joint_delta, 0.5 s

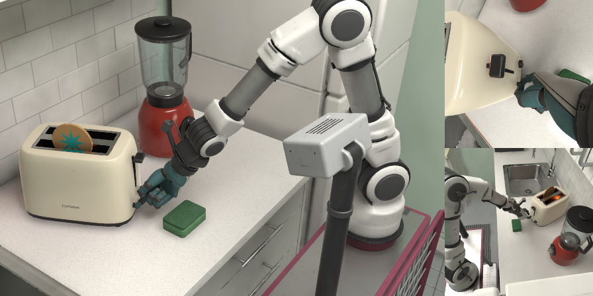R joints -50 15 -9 127 -28 3 161, 693 283 990, 33 83 -45, 33 -55 -77, 0, tips 33 78 94, 28 110 121, 6 40 64, -10 37 59. Camera -66 1066 1841, 47 -70 -54, -82 -57 2

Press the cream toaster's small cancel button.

R485485488514500500501500t500500500i502500500m500500500r500500501
